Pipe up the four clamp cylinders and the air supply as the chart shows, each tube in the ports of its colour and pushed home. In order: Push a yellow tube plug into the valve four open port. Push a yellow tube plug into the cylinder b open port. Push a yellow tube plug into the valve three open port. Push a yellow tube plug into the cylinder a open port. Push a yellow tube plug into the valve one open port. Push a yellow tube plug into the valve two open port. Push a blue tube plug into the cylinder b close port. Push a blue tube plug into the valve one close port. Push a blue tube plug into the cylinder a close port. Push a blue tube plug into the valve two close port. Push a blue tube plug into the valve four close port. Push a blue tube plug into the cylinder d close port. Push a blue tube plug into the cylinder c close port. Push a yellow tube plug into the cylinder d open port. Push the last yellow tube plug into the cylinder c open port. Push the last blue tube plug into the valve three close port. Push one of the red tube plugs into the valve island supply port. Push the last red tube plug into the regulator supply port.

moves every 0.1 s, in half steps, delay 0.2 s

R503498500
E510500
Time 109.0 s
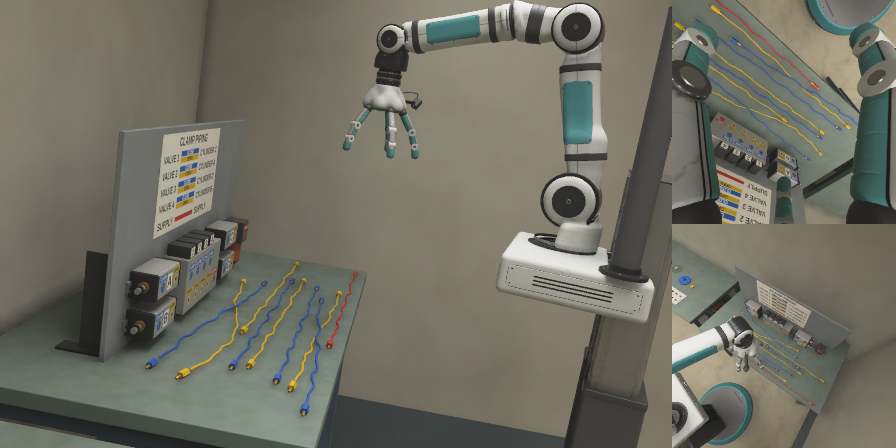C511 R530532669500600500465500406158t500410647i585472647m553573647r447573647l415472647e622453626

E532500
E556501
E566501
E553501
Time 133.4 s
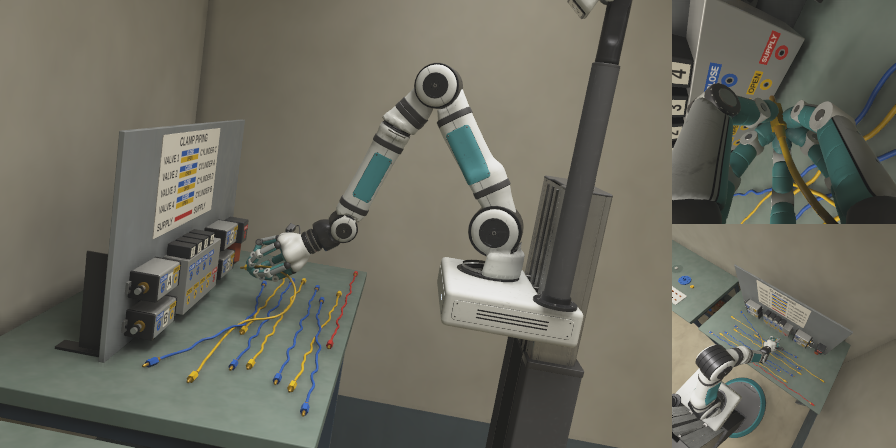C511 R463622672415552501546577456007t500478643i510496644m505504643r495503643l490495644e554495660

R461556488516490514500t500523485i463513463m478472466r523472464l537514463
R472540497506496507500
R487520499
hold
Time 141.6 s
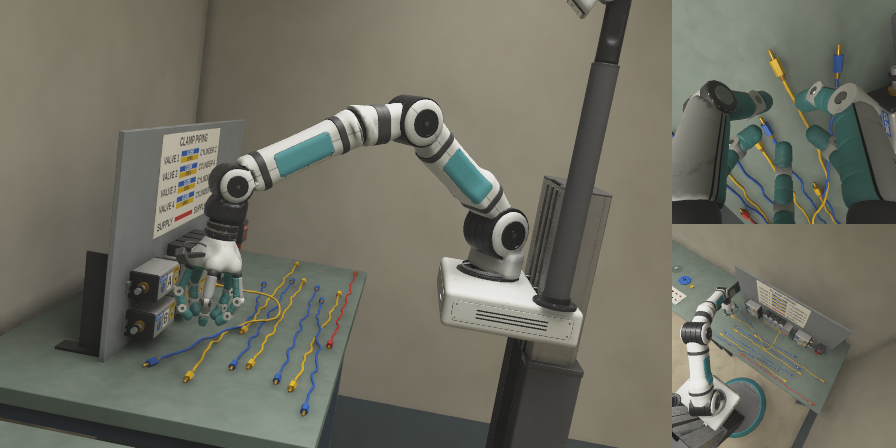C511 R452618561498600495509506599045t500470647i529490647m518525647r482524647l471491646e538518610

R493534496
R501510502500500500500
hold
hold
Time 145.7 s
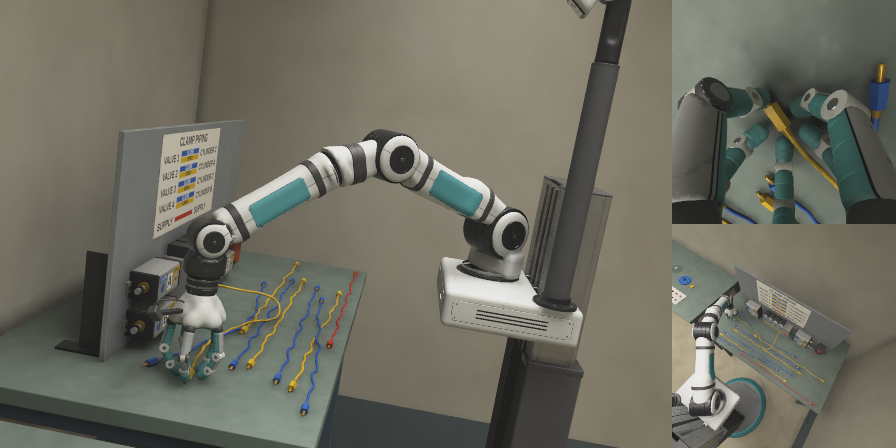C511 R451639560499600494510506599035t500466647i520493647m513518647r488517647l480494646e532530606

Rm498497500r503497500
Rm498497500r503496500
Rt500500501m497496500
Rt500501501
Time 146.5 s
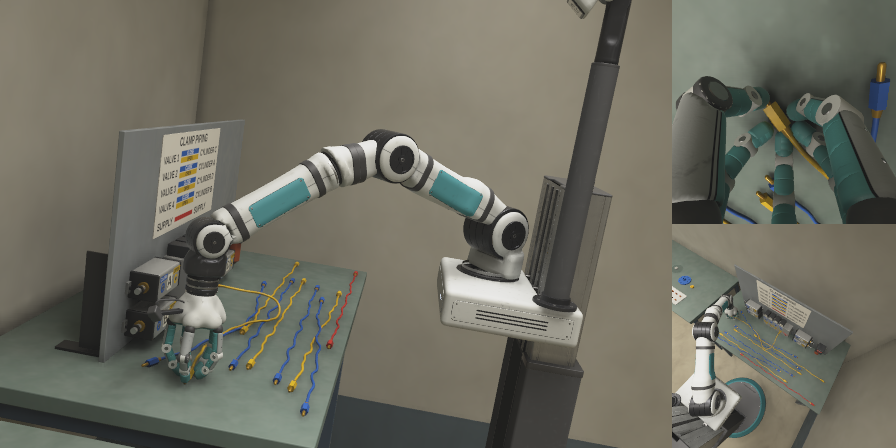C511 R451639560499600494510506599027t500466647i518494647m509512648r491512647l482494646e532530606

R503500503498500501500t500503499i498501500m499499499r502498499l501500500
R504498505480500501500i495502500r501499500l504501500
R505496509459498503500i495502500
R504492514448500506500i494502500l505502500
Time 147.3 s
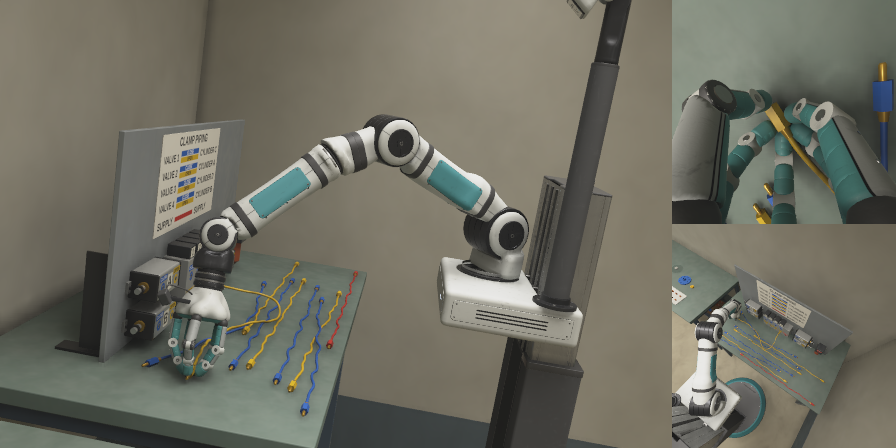C511 R452638561496590456509544589024t500469647i514496648m508511647r492511647l486496648e532522618

R500492506t500511495i481506488m490487490r510486489l517505488
R502496501494500502500t500507497i481506488r509489491l516506489
Ri481506487
Ri482506488r509489491
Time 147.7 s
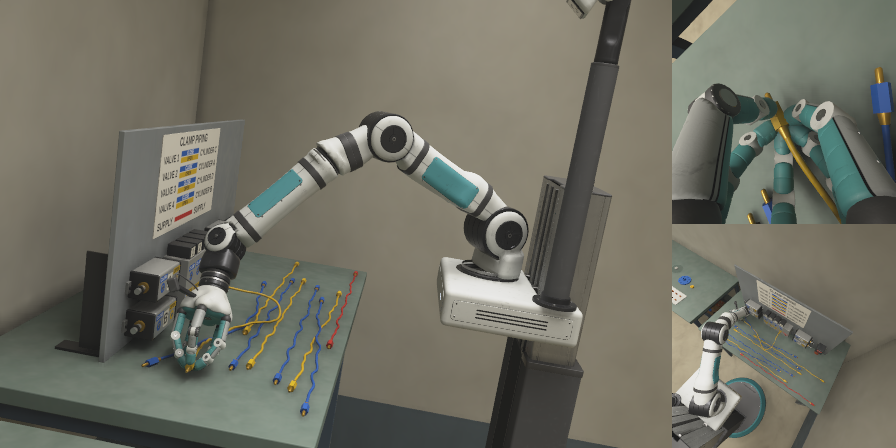C511 R451637561494578437507563577012t500476644i512496646m506507644r494506644l488496645e530522623

hold
R501492504492500500500t500515492i470509476m485480481r516479480l526510479
R502484506477502500500t500524485i460513460m478471466r522471465l537514464
R502476506473502501500t500525483i460513458m478471465r523470463l537514462
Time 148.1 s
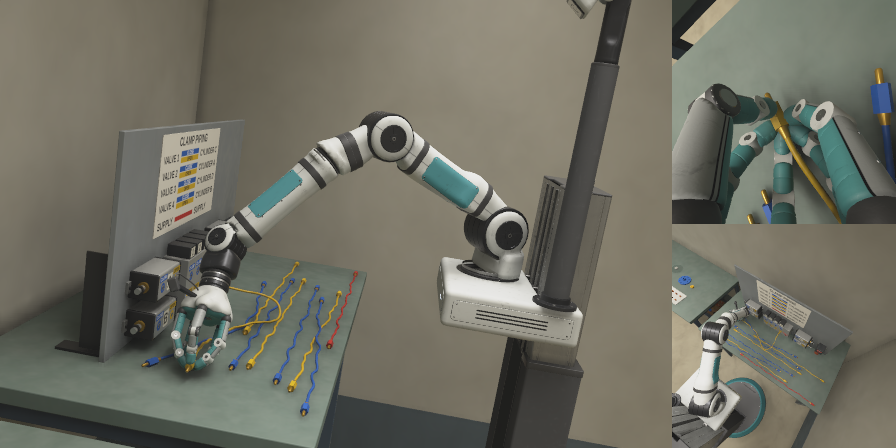C511 R451636561494576435507565576011t500476644i512496646m506507644r494506644l488496645e530522623

R502472506482500503500t500524484i461513460l536513464
R501474504490500503500i463512462m480473467r522472465
R502478501t500521486
R502486501i463513462
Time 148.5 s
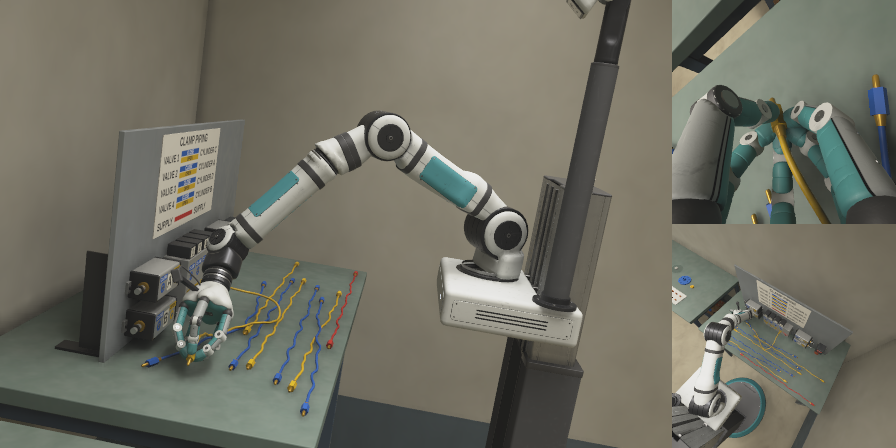C511 R451631562492567426507574566006t500479643i510497645m504505642r495504643l490496644e530521626

hold
hold
hold
R507478504502502499500
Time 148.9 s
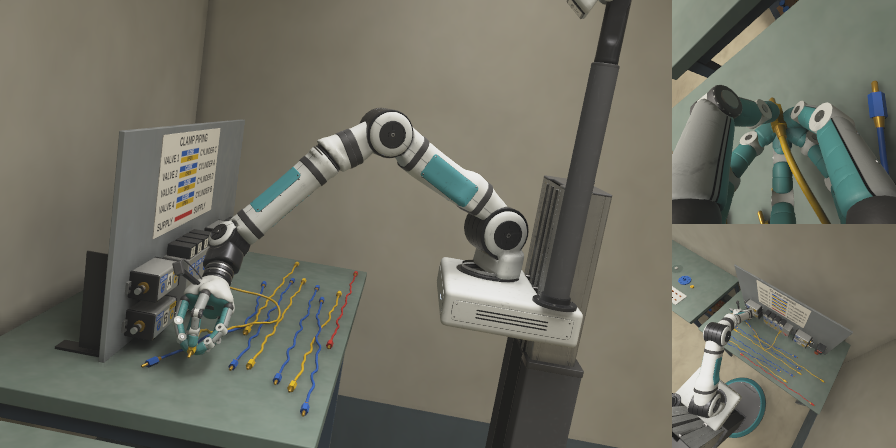C511 R451629562492566425507575566006t500479643i510497645m504505642r495504643l490496644e530520627

R512458507506508500500
R516444514514524498500
R521444523522540496500
R522448534522548498500
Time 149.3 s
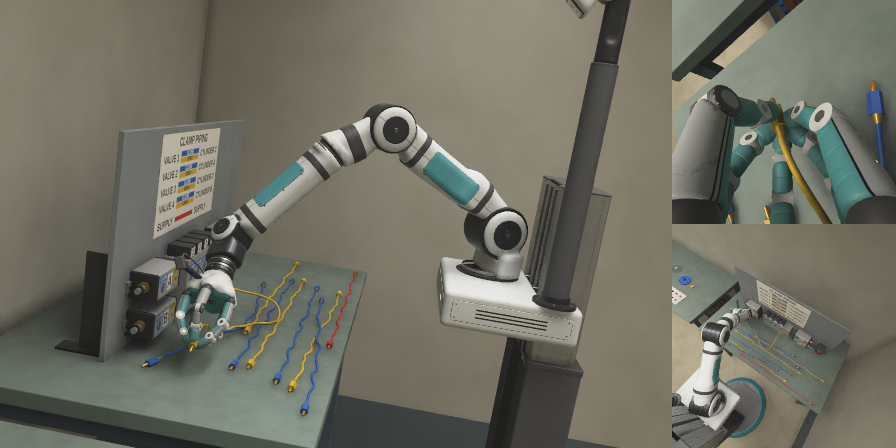C511 R452624563489569428511573568006t500479643i510497645m504505642r495504643l490496644e536512627

R519460540521550501500
R516470543519552501500i463514461
R514478544516552504500
R511486539510544508500
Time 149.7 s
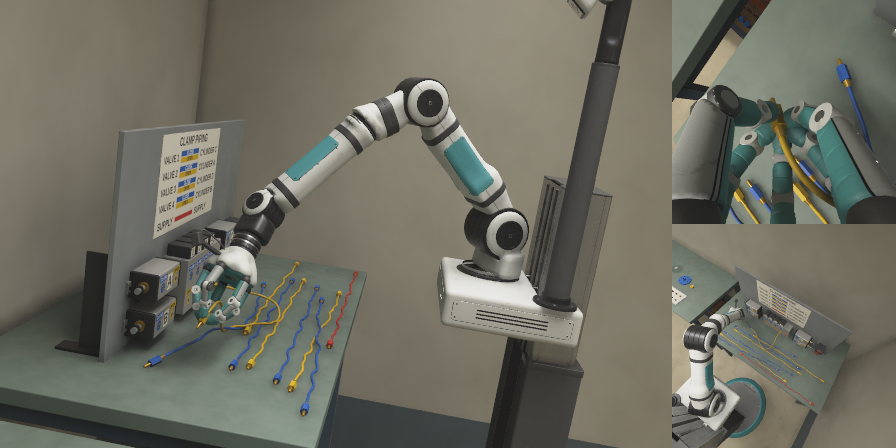C511 R456614572464579450540561569006t500479643i510497645m504505642r495504643l490496644e551497627

R508492535506538509500
R507498533506536507500
R507500540505542511500
R507504548502550516500
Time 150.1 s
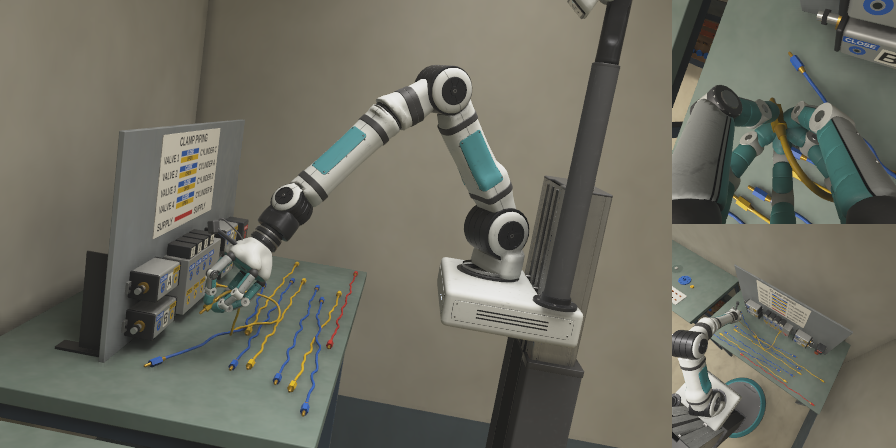C511 R457612579449579466555560559006t500479643i510497645m504505642r495504643l490496644e558492627

R506512552499552521500
R501518549496548524500t501520487i463515461
R495524549493546527500
R488534553488546532500
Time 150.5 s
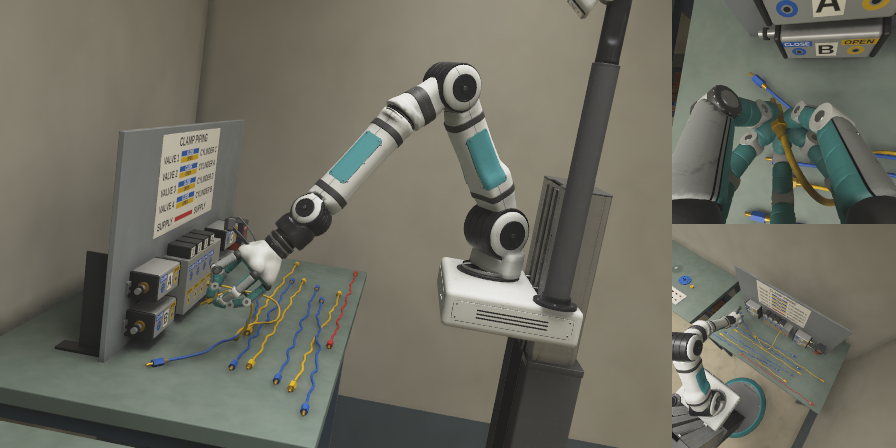C511 R457613589431572488564567537006t500479643i510497645m504505642r495504643l490496644e560492624

R479544553483546538500t501521486i463512462
R469556546480542541500t501521486
R464562537481532538500t501521486
R464558526488520526500t500523484i462512462r523472465l536513464
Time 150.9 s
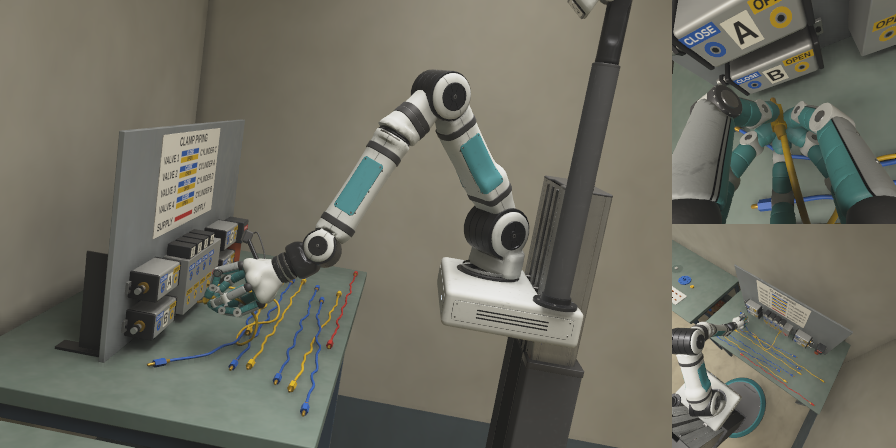C511 R452621600415553507553584509006t500479643i510497645m504505642r495504643l490496644e549502617

R469546517494512514500
R484524509
hold
hold
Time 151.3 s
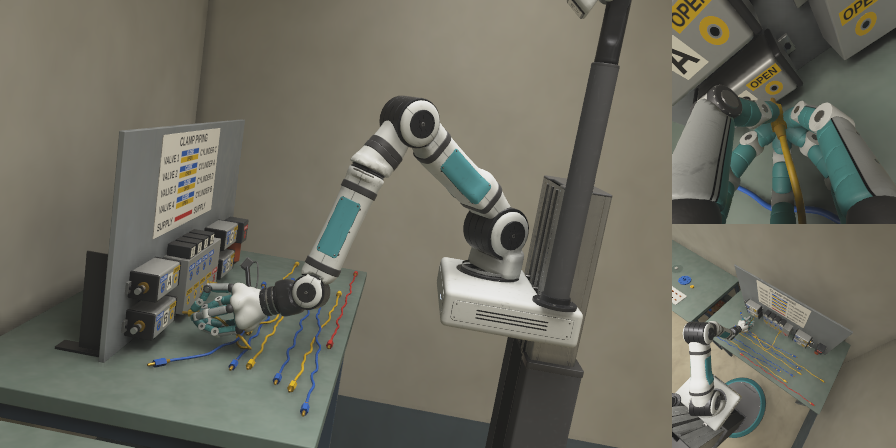C511 R444632605409539516539592495006t500479643i510497645m504505642r495504643l490496644e539514613

hold
R502500501
hold
hold
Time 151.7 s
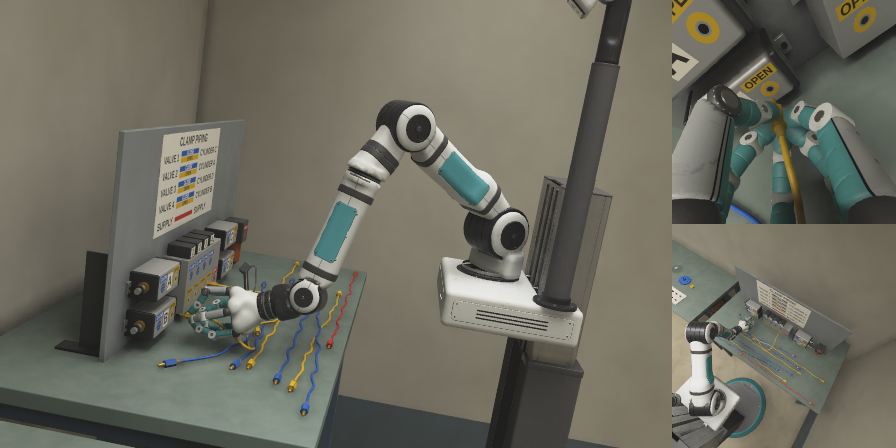C511 R444632605409539516539592495006t500479643i510497645m504505642r495504643l490496644e539514613

R501498502
R491496505500498500500
R481496507
R483496507500498500500
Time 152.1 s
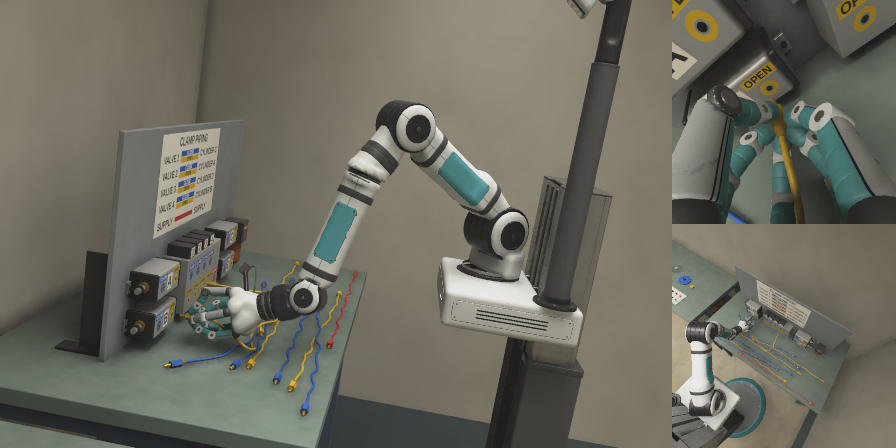C511 R443632605409539516539592495006t500479643i510497645m504505642r495504643l490496644e539515614

R488498503
R494498502
R496498501
R495498504
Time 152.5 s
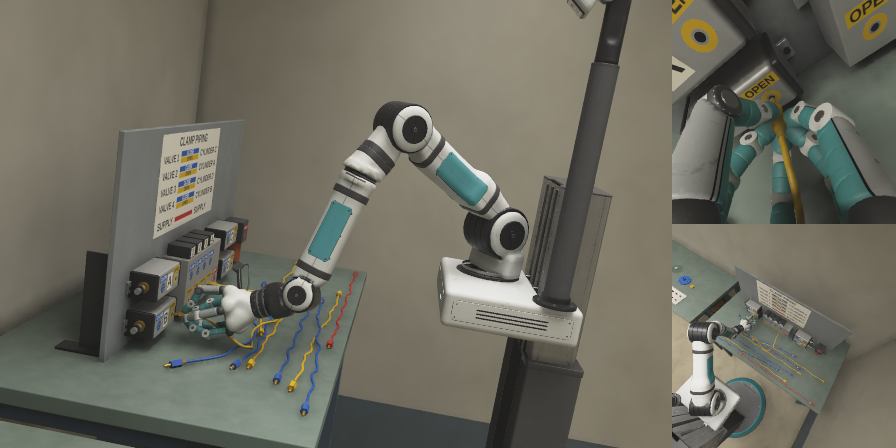C511 R440632606409539515539592496006t500479643i510497645m504505642r495504643l490496644e538515615

R495498504
R497498503
hold
hold
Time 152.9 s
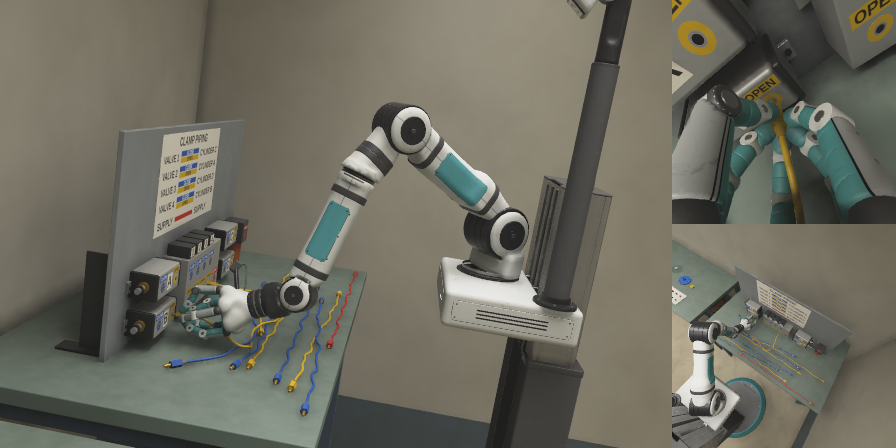C511 R439632606409539515539592496006t500479643i510497645m504505642r495504643l490496644e537516615

R495498504
R491500505
R487500506
R487500506
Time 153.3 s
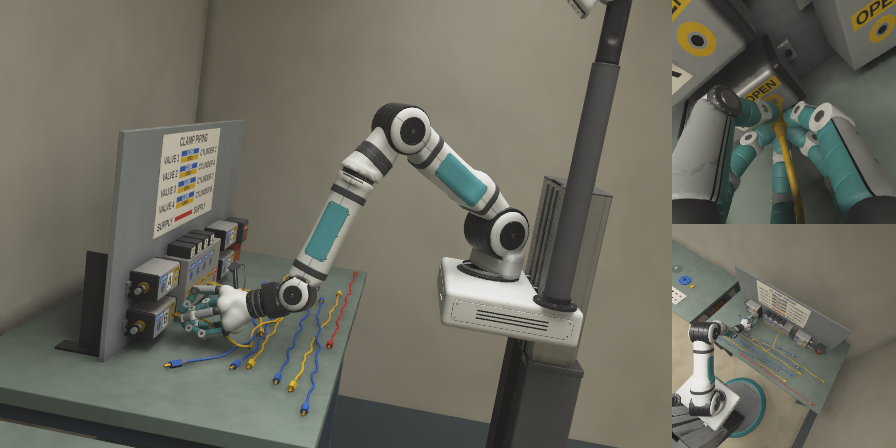C511 R438632606409539515539592496006t500480642i510497645m504505642r495504643l490496644e537516615

R485498504
R481498505
R479498506
R479498506
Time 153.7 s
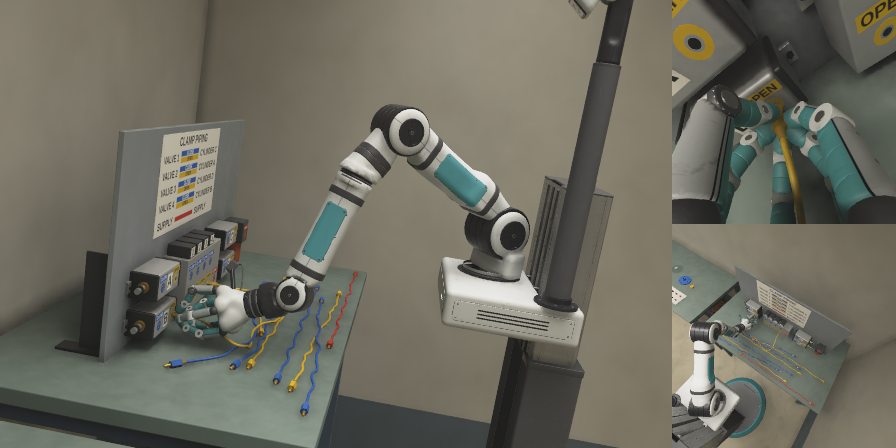C511 R436633606409539515539592496006t500480642i509497645m504505642r495504643l490496644e536517615

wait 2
Rt500521486i463511463m480472468r522472465l536512465
R489496505t500515492i473508476m486481480r516480478l526509477
R491496505t500502500i496500494m500500497r502500496l504501495
R493496504t500493505i515494502m511515504r490516503l486495502
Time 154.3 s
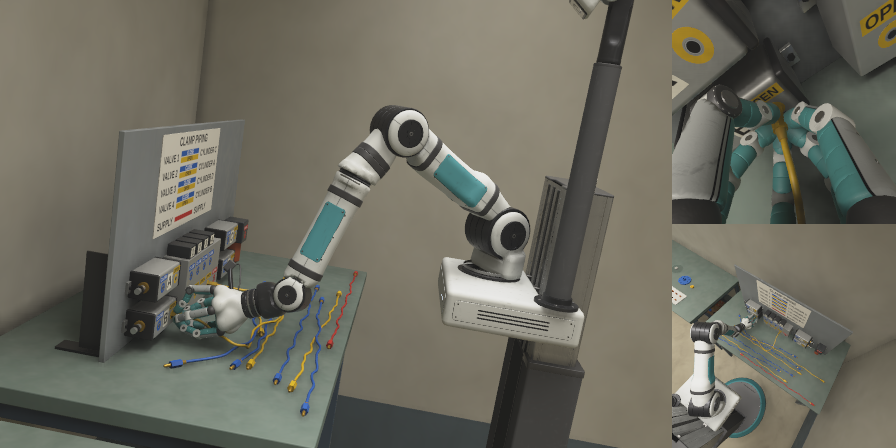C511 R436633606409539515539592496007t500480642i510498645m504505642r495505643l490497644e536518616

Rt500491505i517493502m512516504r489517503l484494503
Rt500490505l486494503
Rt500488506r495508502
Rt500487506i503499501r497504501l497499501
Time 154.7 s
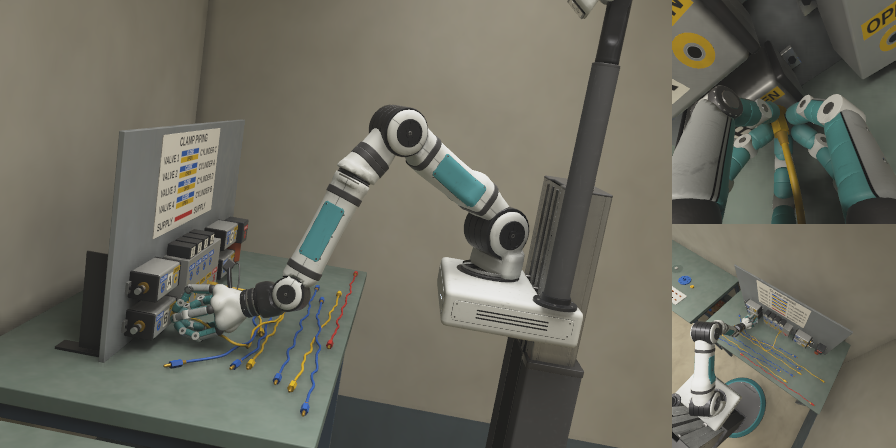C511 R435632606409539515539592496028t500479643i522493646m513518645r487518645l478493646e536517616

Rt500486505r498503500
R499494502t500485505r499502500
R507492502t500484505
R516488500t500484506
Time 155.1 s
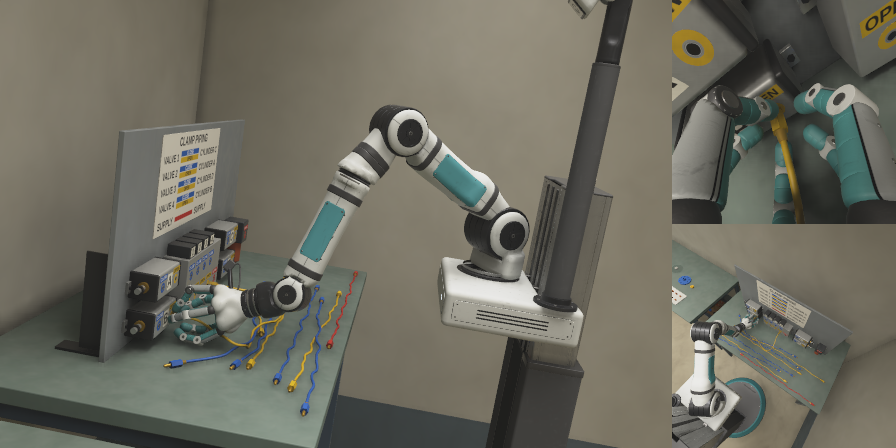C511 R436633606409539515539592496038t500477645i527491647m516523646r482524646l472491647e536517616

R524484498t500486505r500500501
R532476497t500491503
R538464496t500502499r501499500
R538450496t500509497r501499500
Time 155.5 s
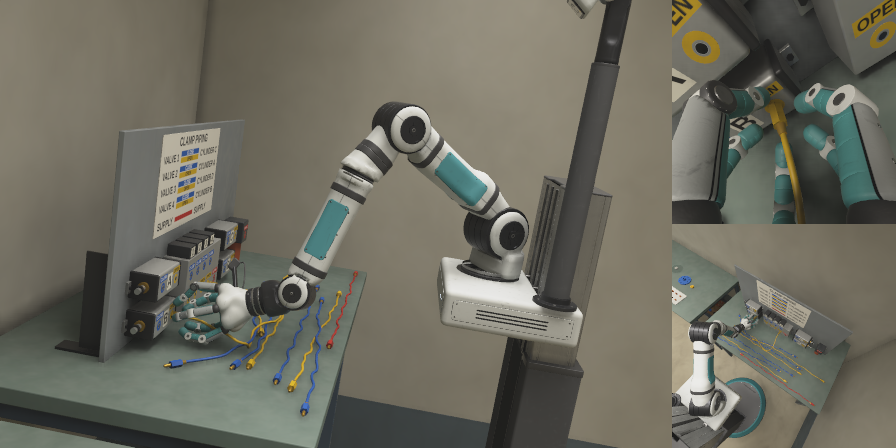C511 R439630606409539515539592496048t500462650i527491647m516523646r482524647l473491647e539513615

R539440498501500498500t500510497
R548440499506490490500t500507498
R555448506511478480500
R558458522520464466500
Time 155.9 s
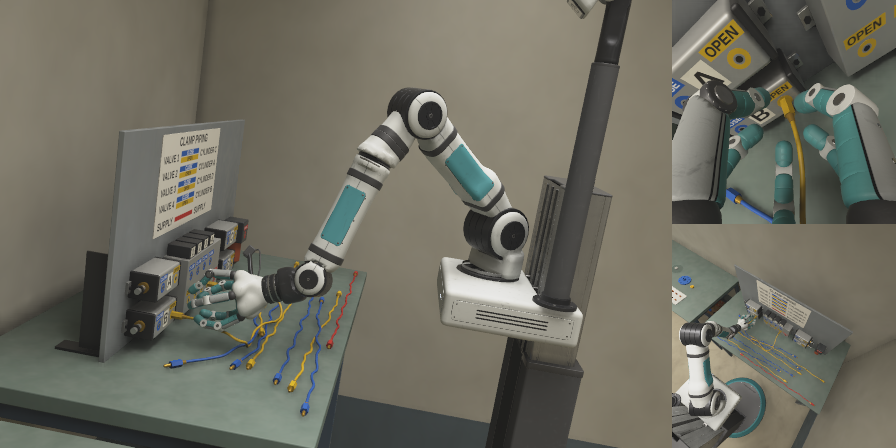C511 R449618605410542513542591499042t500470647i527491647m516523646r483523647l473491647e549502618

R555468535529450453500
R548478547534440449500
R539488553538434448500
R528498557538432450500
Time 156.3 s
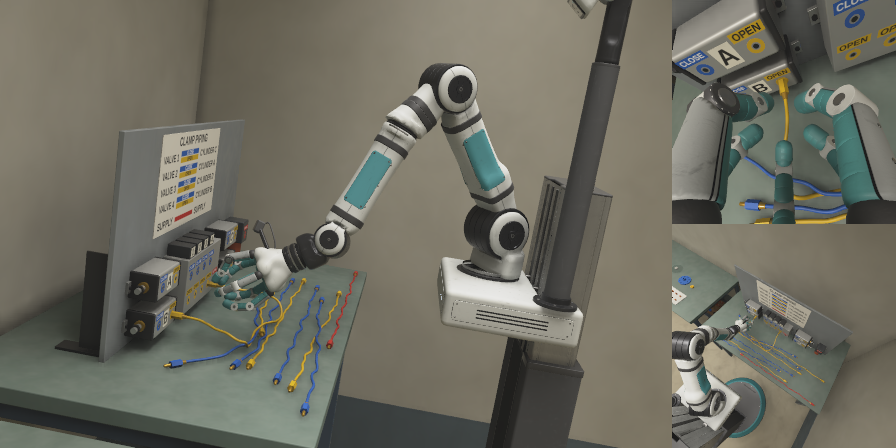C511 R461612610425566495561572533041t500472647i527491647m516523646r483523647l473491647e565488632

R520504557536430451500
R513516556534432451500
R508526554531434452500
R502536547528436451500
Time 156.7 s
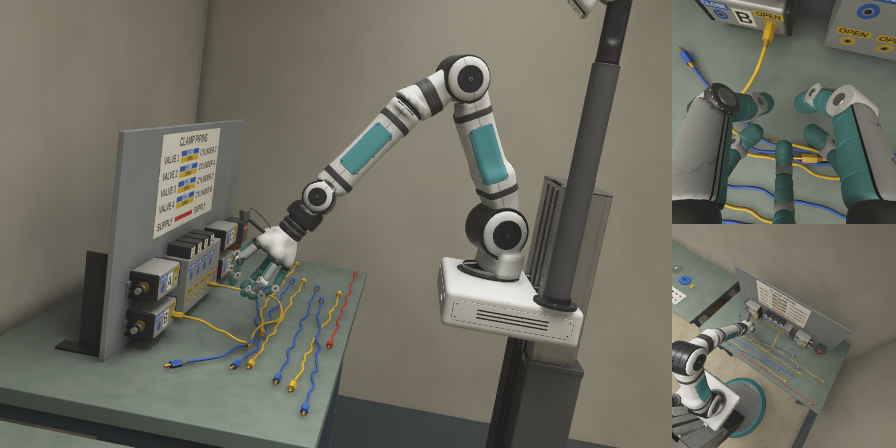C511 R467614621459590487552535578041t500472647i527491647m516523646r483523647l473491647e565487639

R500542537523442454500
R499544525516458467500
R497540513509476479500
R500522506503490489500
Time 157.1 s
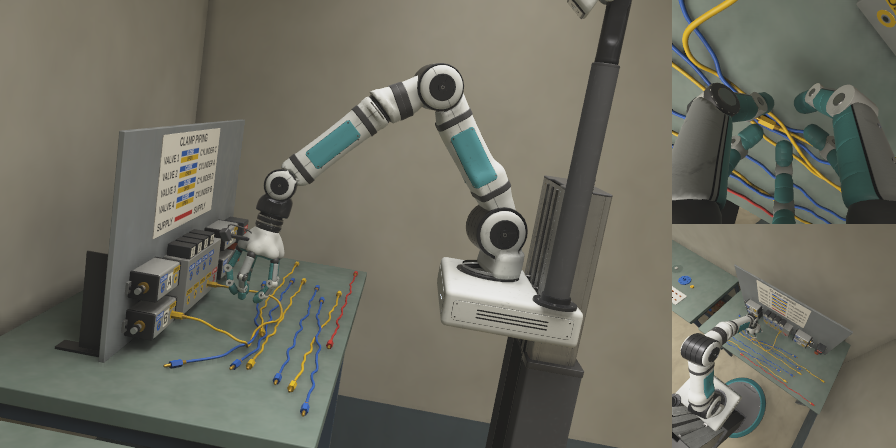C511 R468623629494600493521508597041t500472647i527491647m516523646r483523647l473491647e550496640

hold
hold
R502498501501500502500
hold
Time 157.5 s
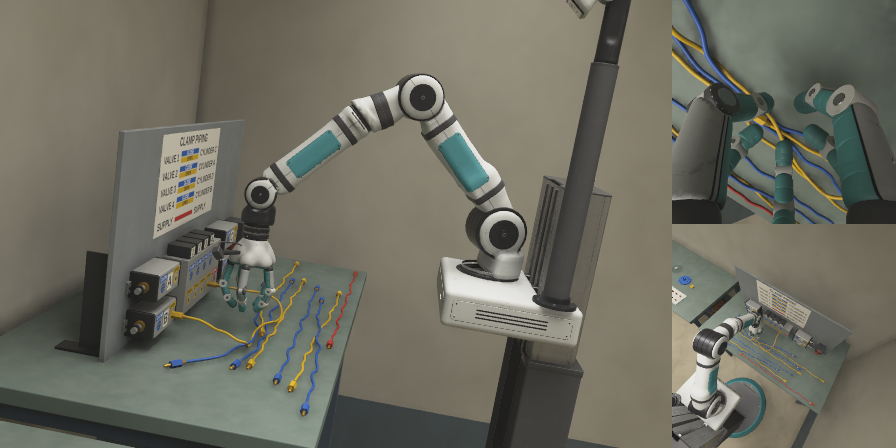C511 R468626630500600494517506598041t500472647i527491647m516523646r483523647l473491647e547499640

hold
R502498501500500500500t500494500i496501500m498497501r503496500l504502500
hold
Rm498498500
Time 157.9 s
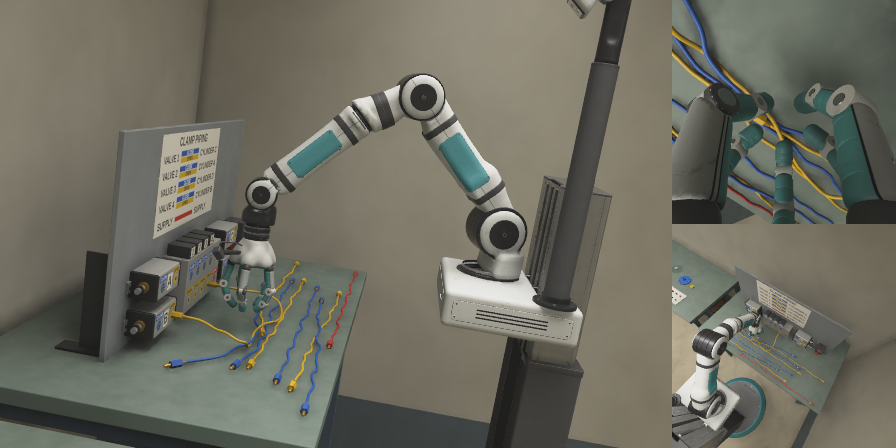C511 R468626630499600495517505598041t500471647i527491647m516522647r484523647l473491647e547499640

hold
hold
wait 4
R522498504500484500500
R545498504500470500500
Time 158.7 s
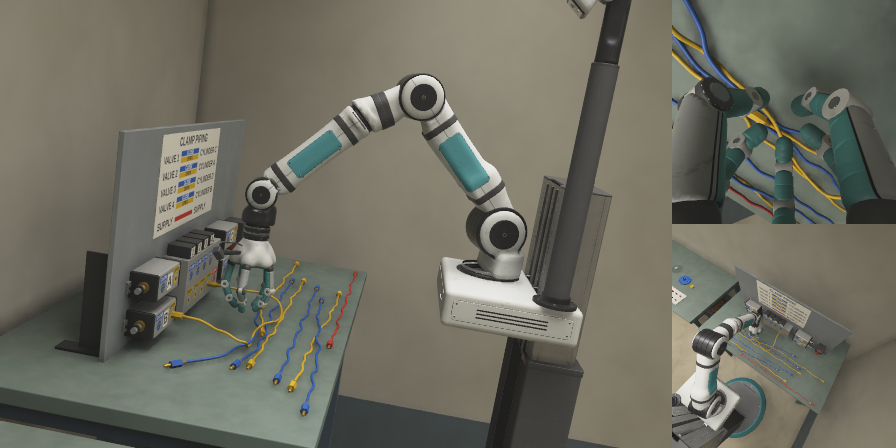C511 R468626630499600495516505599039t500466647i523492647m514520647r486519647l476493647e547499640

R553496504500464500500
R549496505500466500500
R532498504500478500500
hold
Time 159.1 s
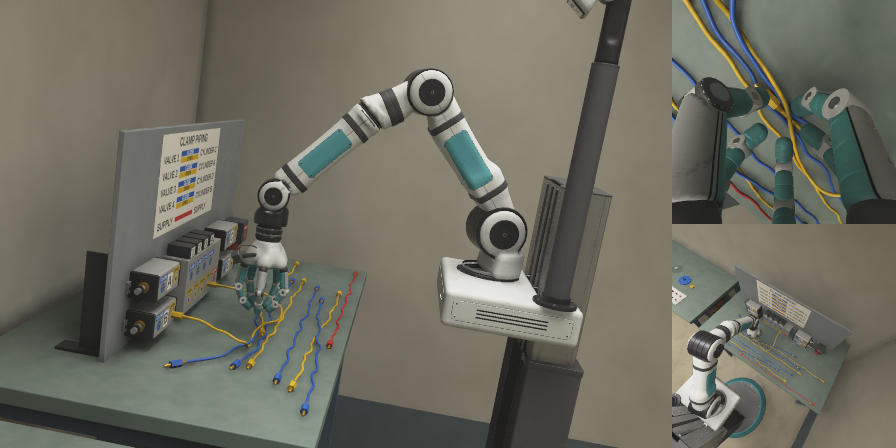C511 R477626631500600495493505600039t500466647i523492647m514520647r486519647l476493647e552494640

hold
hold
R500504492515502502500
R497512482532502504500
